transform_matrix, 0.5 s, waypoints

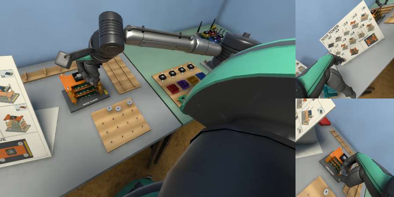R 459 -193 141, 2 1 -100, 100 8 2, 13, tips 15 31 124, 24 58 126, 6 61 125, -10 43 56, -22 42 51. L 383 372 213, 0 0 -100, -88 48 0, 96, tips 15 12 123, 21 -106 124, 4 -106 125, -13 -107 122, -28 -104 102. Base. Head -46 46. Camera 112 -57 483, 38 -50 -78, -71 -70 9
right matrix: -0.077 0.997 0.018 0.459 0.997 0.077 0.008 -0.193 0.006 0.018 -1.000 0.141; gripper: 0.013; thumb: 0.015 0.031 0.124; index: 0.024 0.058 0.126; middle: 0.006 0.061 0.125; ring: -0.010 0.043 0.056; little: -0.022 0.042 0.051
left matrix: -0.475 -0.880 -0.003 0.383 -0.880 0.475 0.001 0.372 0.001 0.003 -1.000 0.213; gripper: 0.096; thumb: 0.015 0.012 0.123; index: 0.021 -0.106 0.124; middle: 0.004 -0.106 0.125; ring: -0.013 -0.107 0.122; little: -0.028 -0.104 0.102
base: 0.000 0.000 0.000
head: -0.799 0.804

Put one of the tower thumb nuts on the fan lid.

right matrix: -0.611 0.791 0.015 0.514 0.791 0.611 0.018 -0.217 0.005 0.023 -1.000 0.154; gripper: 0.000; thumb: 0.016 0.041 0.122; index: 0.023 0.052 0.123; middle: 0.006 0.056 0.123
left matrix: -0.476 -0.880 -0.003 0.383 -0.880 0.476 0.001 0.372 0.001 0.003 -1.000 0.213
